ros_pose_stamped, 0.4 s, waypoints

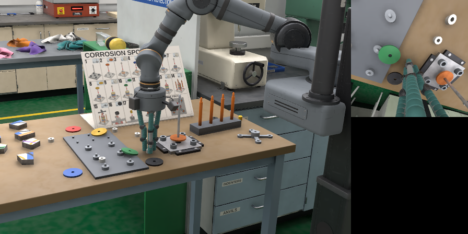R 420 400 819, -1 0 -100, 95 -31 -1, 18. Camera -833 996 1401, 83 -46 -32, -47 -88 3
pose: {position: {x: 0.4203, y: 0.4004, z: 0.8193}, orientation: {x: -0.809, y: -0.587, z: 0.005, w: 0.003}}
gripper: {position: 0.0178}

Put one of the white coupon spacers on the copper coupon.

pose: {position: {x: 0.4293, y: 0.3635, z: 0.9388}, orientation: {x: -0.809, y: -0.587, z: 0.006, w: 0.003}}
gripper: {position: 0.0111}
